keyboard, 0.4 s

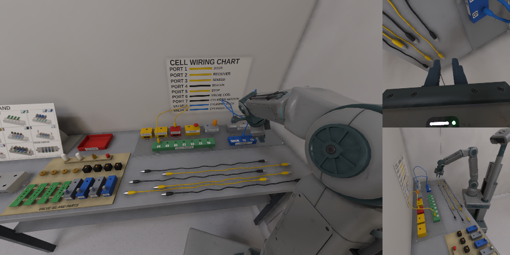R 334 403 451, 52 84 13, 28 -31 91, 22. Base. Head 14 37. Camera 579, 0 61 80, 100 0 0

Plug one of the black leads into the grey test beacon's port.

> a3 f45 s5 k9 q7 l10
